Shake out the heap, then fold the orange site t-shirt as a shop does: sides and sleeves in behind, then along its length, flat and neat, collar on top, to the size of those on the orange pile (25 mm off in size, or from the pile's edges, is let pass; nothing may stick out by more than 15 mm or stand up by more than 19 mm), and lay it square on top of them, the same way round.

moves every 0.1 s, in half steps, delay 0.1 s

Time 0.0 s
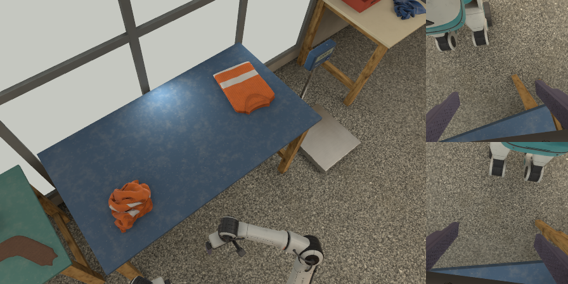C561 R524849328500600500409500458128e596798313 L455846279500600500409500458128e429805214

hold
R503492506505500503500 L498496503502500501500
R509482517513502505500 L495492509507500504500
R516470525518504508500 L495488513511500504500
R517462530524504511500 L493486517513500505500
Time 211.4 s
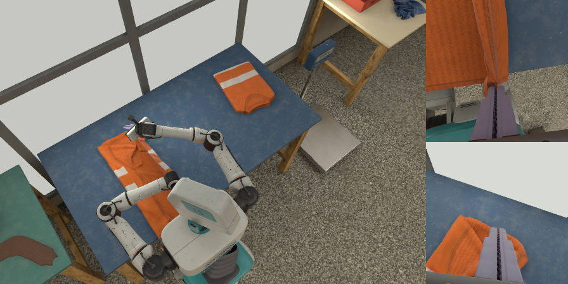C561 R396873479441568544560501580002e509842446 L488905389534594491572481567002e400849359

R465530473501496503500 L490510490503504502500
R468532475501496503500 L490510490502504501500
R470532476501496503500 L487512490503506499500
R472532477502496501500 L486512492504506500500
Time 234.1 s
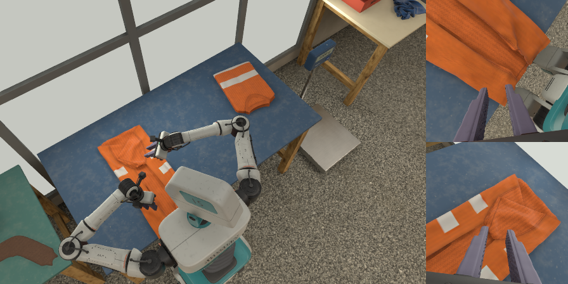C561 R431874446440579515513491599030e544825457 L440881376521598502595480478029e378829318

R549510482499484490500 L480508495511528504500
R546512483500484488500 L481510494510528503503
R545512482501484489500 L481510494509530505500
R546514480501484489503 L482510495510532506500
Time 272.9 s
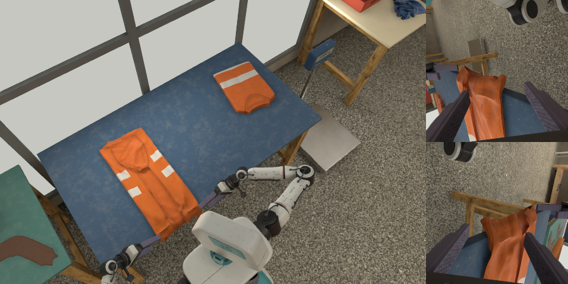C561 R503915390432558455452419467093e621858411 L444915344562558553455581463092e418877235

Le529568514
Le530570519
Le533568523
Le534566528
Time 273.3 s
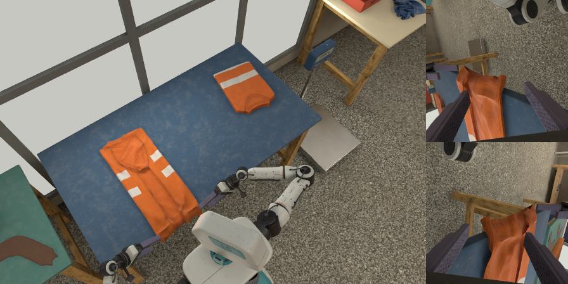C561 R503915390432558455452419467093e621858410 L444915344562558553455581463092e425892239

Le536564534
R500506496498502503500 L503506499504498497500e539554524
R499514493495506509503 L504514497506494494503e546542503
R500520491493510512500 L506518497508490491500e548530488
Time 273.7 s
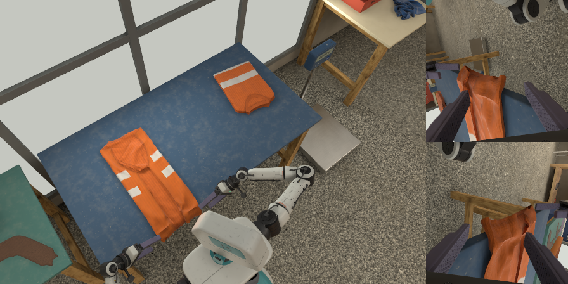C561 R503916389430555456454417469093e622858410 L444916344562556555458583464092e434904243

R500522491493510512504 L506520497510490490504
R498516492494508510500 L505516498509492491500
R497510496495506509500e509518489 L503510499506494494500
R499508497496504507500e512528484 L503506499503496495500
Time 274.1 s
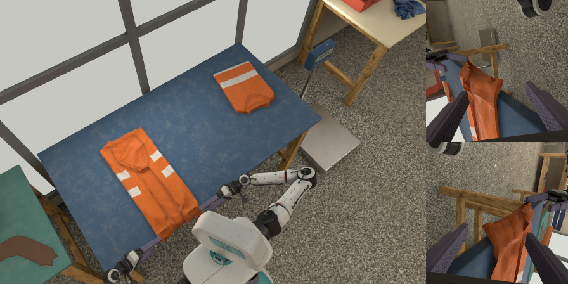C561 R503920388423547458459412476097e624860407 L445920343562548563465588467096e442908240

R498508495497504505500e510532483 L502506501505496496500
R498506495497504505500e512534479 L502506501505496496500
R497506496494506506500e514544471 L503506502506494494503
R499508497493508508500e518554460 L505506503507494492500
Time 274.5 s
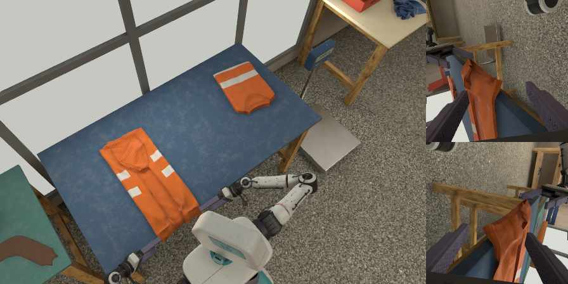C561 R502921387419542459463409480097e627868403 L446921343561543567470590469096e446909239

R499510497494508510503e517560452 L505508503508492491504
R497508498493510512500e516566443 L505506503510490490500
R494504499493512512500e511576431 L505506503510490490500
R492504498495508509500e504562443 L506504506508492491500
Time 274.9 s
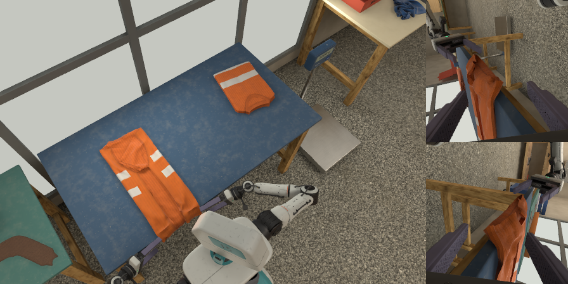C561 R501923386413533463469406487100e630883390 L447922344559533573479594474100e454912237

R490504497e496538470 L509504509
R485502494499500502500 L512504511
R480502491 L515502515
R476502489e486520501 L517502519
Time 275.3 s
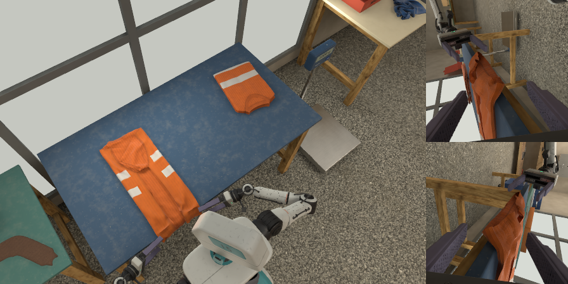C561 R498923385412531464471405489100e628890386 L449923346559531575482595475100e456914238

R475502488 L516502520
R475502488 L518502521
R472502489 L518502521
R474500490 L518502521
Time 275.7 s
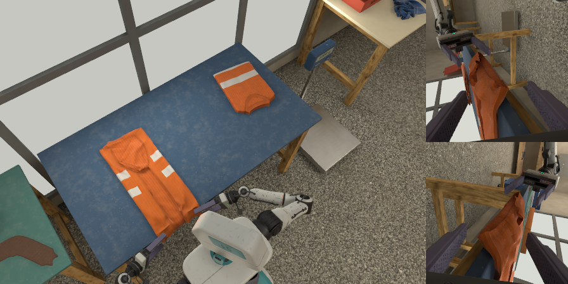C561 R492924382412531464471405489100e624894387 L453924351559531575482595475100e457915241

R476500489 L515500522
R477500487 L513500521
R480500491 L513500519
R487500495 L508500511
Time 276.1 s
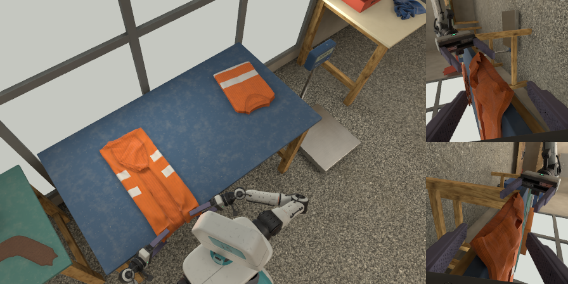C561 R487924380412531464471405489100e620897389 L457924356559531575482595475100e457916243

L503500504
hold
R500500500
R500500500500500500480 L500500500502500501480
R503500502
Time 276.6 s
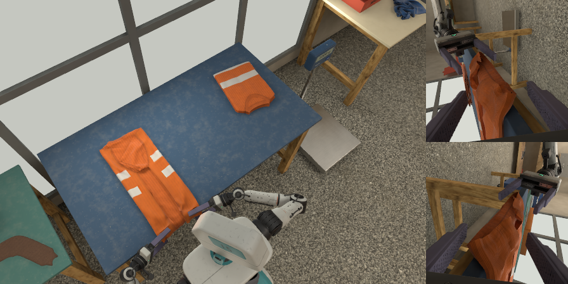C561 R487924380412531464471405489100e620897389 L457924356559531575481595475100e457917244

R507498504500500500462 L500500500500500500462
R510498503 L500498500
R510498503500500500462 L500498500500500500483
hold
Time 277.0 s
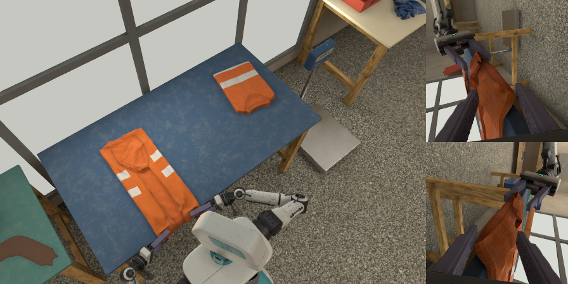C561 R489924381412531464471405489049e621896389 L457924356559531575481595475049e457917244

R503500499500500500489 L501500498500500500488
R504500497 L502500497
R504498497500500500490 L502498497500500500488
R501498498500500500490 L502498497
